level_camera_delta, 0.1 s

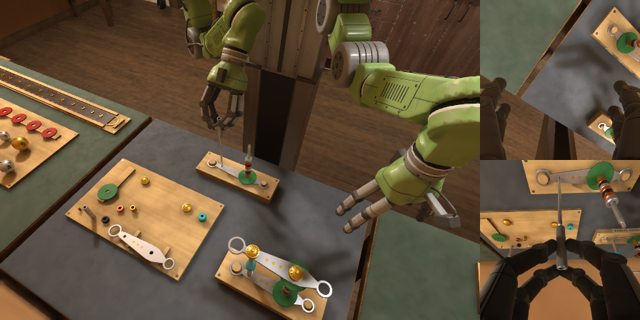R -53 464 500, -26 82 -51, 89 0 -46, 7, tips 18 -9 147, 18 13 147, -18 5 146, -18 -7 145. L 279 459 247, 0 100 0, -99 0 -16, 126, tips 18 74 147, 18 -74 147, -18 -74 147, -18 74 147. Base. Camera 1540, 1 77 64, 100 -1 0

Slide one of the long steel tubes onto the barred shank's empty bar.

R501525500500500499493t500510495i500485494m500488494r500512495 L500500500
